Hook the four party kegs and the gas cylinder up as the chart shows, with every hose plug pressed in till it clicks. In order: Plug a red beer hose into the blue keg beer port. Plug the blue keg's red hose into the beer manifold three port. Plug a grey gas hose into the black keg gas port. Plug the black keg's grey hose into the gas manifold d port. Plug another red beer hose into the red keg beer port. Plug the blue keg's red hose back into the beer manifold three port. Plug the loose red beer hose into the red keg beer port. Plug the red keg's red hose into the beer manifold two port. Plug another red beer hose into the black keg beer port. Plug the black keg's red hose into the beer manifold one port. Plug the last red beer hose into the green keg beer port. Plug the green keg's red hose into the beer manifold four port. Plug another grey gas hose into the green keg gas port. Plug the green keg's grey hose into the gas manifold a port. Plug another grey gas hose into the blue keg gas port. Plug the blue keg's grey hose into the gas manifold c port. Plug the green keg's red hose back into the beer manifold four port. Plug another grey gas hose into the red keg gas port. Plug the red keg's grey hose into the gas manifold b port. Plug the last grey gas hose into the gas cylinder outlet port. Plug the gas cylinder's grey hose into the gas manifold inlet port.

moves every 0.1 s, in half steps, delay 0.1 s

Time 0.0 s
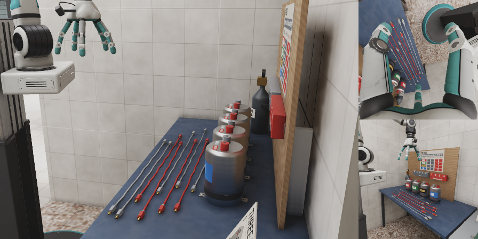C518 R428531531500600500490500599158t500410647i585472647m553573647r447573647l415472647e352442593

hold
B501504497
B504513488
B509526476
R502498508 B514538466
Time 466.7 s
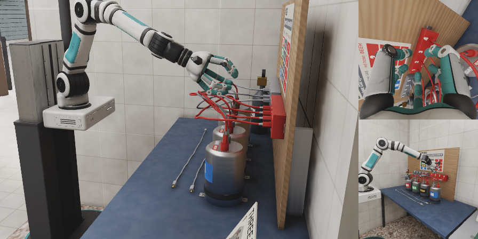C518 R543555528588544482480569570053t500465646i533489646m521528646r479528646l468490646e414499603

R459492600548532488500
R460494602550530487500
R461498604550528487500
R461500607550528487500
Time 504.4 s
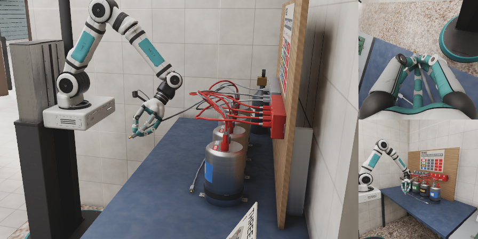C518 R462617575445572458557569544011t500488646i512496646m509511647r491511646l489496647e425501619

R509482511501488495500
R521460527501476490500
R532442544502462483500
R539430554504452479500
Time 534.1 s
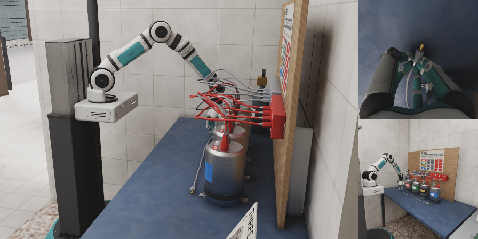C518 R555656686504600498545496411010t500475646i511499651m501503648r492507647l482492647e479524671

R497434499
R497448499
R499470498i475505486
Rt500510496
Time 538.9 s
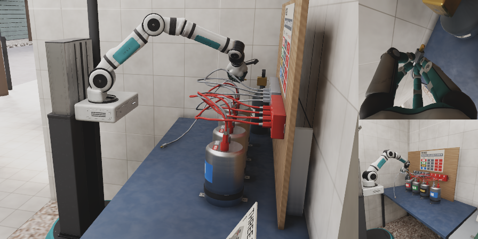C518 R585589708518570570432560457009t500476645i511500651m501503648r492507647l482492646e475518660

R525500495500500500500t500519490i460510470m481473474r520476476l529512479
Rt500517491i463509474m483475478r518479479l526511482
Rt500515493i466508477m485478481r517481482l523510485
hold
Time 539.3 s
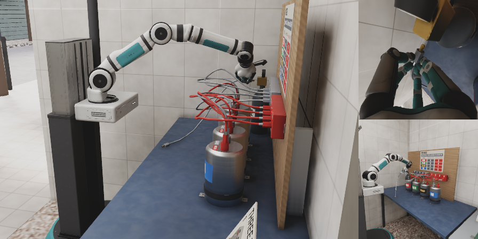C518 R593589707517570569433560457009t500476645i511500651m501503648r492507647l482492646e481525659

hold
hold
hold
R507496496500496496500
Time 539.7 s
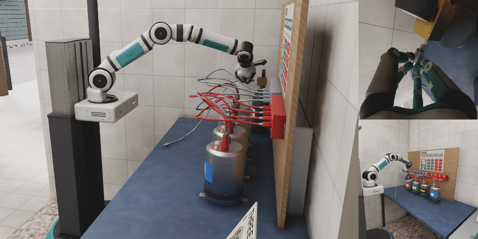C518 R593589707518570569433560457009t500475646i511500652m501503649r492507647l482492646e481525659

R513496495499492494500
R513498495499494498500t500517491i464508475m484476479r518479480l525511483
R509498495500496500500t500516492i465508477m485478481r517481482l523510485
R509498495
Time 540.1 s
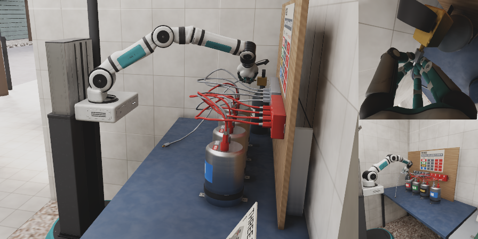C518 R595589706516570570436561454009t500475645i511500652m501503648r492507647l482492646e484528659

R509498495
R507496496
R505498497t500517491i462508474m483475478r519478479l526511482
R503498498t500519489i459509470m481472474r520476476l529512479
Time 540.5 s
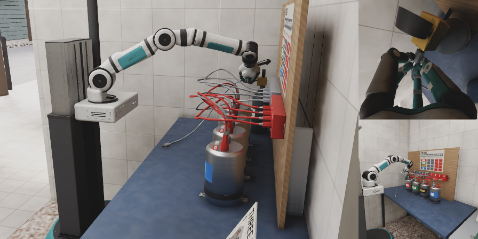C518 R597589705516570570436561453009t500476645i511500652m501503649r492507647l482492647e486532659

Rt500522488i457510466m480469470r522473472l532513476
hold
Rt500521488
hold
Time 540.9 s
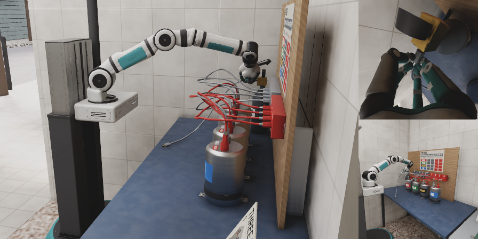C518 R597589705516570570436561453009t500477645i511501651m500503648r492507647l482492647e486532659

R503496498
R509496495
R517496493
R521496492
R526496489m480469470
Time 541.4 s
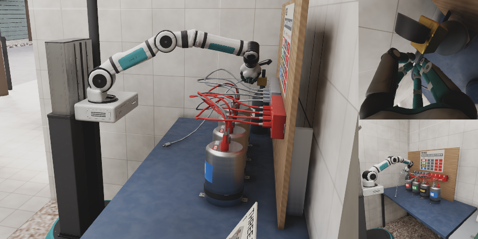C518 R599589705515570570436561453009t500477645i510501651m500503648r492507647l482492647e488535659

R529498490
R529498490
R529498490
hold
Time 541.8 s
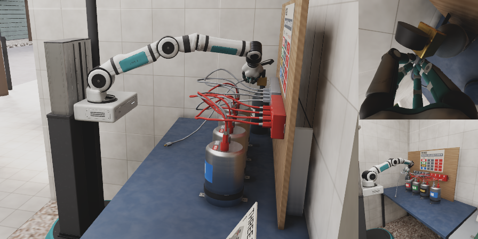C518 R600589705513570570437561452011t500478644i509503650m499505649r490509648l480494647e491542659

R522500490l534510475
R517500490501508497500
R509500492
R500498496
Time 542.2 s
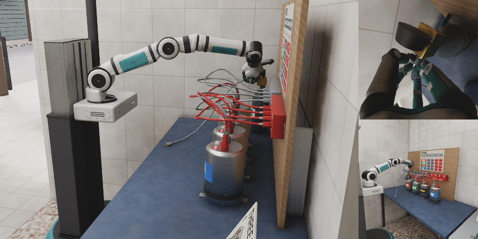C518 R600589705514570570437561452011t500479644i509504650m498506649r490509648l480494647e491542658

R497498495
R497498495i458508467
hold
hold
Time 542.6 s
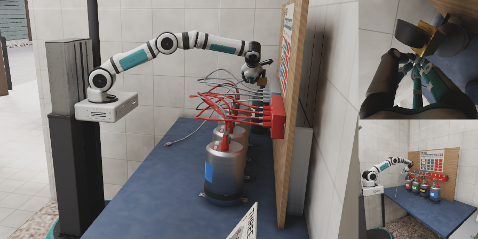C518 R600589705515570570437561453010t500477645i510502651m499504649r491508647l481493647e489536658

R487498498l532512476
R479498501
R480496502
hold
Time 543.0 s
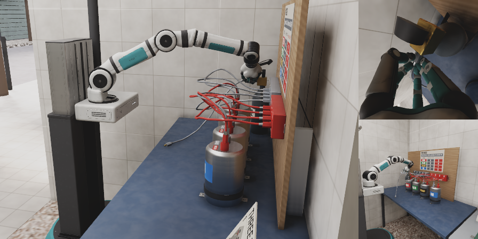C518 R599589705517570570436562454008t500476645i511501651m501503648r492507647l482492646e487532658

R490496499
R495498499i456510466
hold
hold
